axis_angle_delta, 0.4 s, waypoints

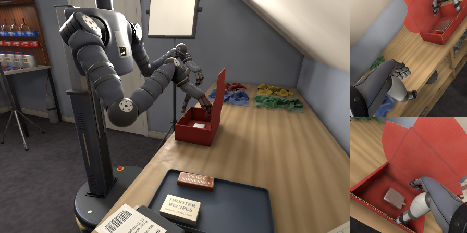R 472 -84 861, 1 0 -100, 99 -11 1, 96, tips 15 -9 124, 21 102 125, 4 104 126, -13 101 122, -28 102 103. L 420 301 898, 0 0 -100, -86 50 0, 48, tips 16 -15 124, 22 -78 125, 4 -78 126, -13 -78 122, -27 -80 109. Base. Camera 528 -899 1177, -17 91 -39, 98 18 0

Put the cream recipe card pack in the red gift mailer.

right position: -2.6 -15.9 2.6; rotation: -0.03 0.05 1.00 4.0; thumb: 0.0 -0.1 0.0; index: 0.0 0.3 -0.1; middle: 0.0 0.1 0.0; ring: 0.0 0.4 0.0; little: 0.0 0.1 -0.1
left position: 0.0 -0.1 0.0; gripper: 4.8; thumb: 0.0 0.0 0.0; index: 0.0 0.0 0.0; middle: 0.0 0.0 -0.1; ring: 0.0 0.0 0.0; little: 0.0 0.0 0.0
base: 0.0 0.0 0.0
